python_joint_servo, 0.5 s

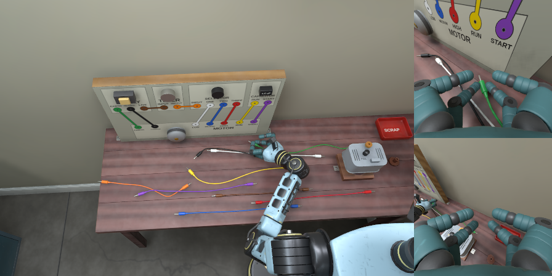R joints 36 119 -34 134 134 -14 65, 476 -284 1139, 78 46 -42, 51 -86 0, 25, tips 19 -21 109, 19 21 110, -19 17 131, -19 -17 131. L joints 8 9 -31 101 -49 -78 160, 548 229 854, 71 56 -42, 62 -78 0, 25, tips 19 20 109, 19 -21 109, -19 -12 133, -19 12 134. Torso joints 687. Base. Camera -18 447 1996, 46 -2 -89, -4 -100 0
right.servo_j([0.633, 2.085, -0.598, 2.335, 2.335, -0.249, 1.138])
right.gripper.move(0.025)
right.move_thumb(0.019, -0.021, 0.109)
right.move_index(0.019, 0.021, 0.110)
right.move_middle(-0.019, 0.017, 0.131)
right.move_ring(-0.019, -0.017, 0.131)
left.servo_j([0.134, 0.153, -0.533, 1.759, -0.856, -1.369, 2.793])
left.gripper.move(0.025)
left.move_thumb(0.019, 0.020, 0.109)
left.move_index(0.019, -0.021, 0.109)
left.move_middle(-0.019, -0.012, 0.133)
left.move_ring(-0.019, 0.012, 0.134)
torso.move(0.687)
base.move(0.000, 0.000, 0.000)

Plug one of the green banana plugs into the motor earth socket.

right.servo_j([0.634, 2.085, -0.599, 2.334, 2.335, -0.250, 1.137])
right.move_index(0.019, 0.020, 0.110)
right.move_middle(-0.019, 0.016, 0.131)
right.move_ring(-0.019, -0.016, 0.131)
left.servo_j([0.049, 0.346, -0.498, 1.957, -0.610, -1.178, 2.633])
left.move_middle(-0.019, 0.003, 0.126)
left.move_ring(-0.019, -0.001, 0.129)
